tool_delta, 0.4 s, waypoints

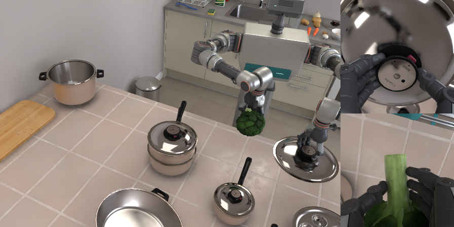R 425 920 1147, 2 99 13, 99 0 -13, 28, tips 0 -23 144, 23 22 146, 0 23 146, -23 22 147. L 644 939 937, 0 100 0, 25 0 -97, 56, tips 0 38 144, 23 -28 146, 0 -35 147, -23 -29 146. Base. Camera 1182, 3 63 78, 100 -5 0

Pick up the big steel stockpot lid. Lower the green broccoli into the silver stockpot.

R450416443500481500485t500523490i500486496m500484495r500484494 L500499447500500500485t500474493i500512497m500523495r500513497 B500499499
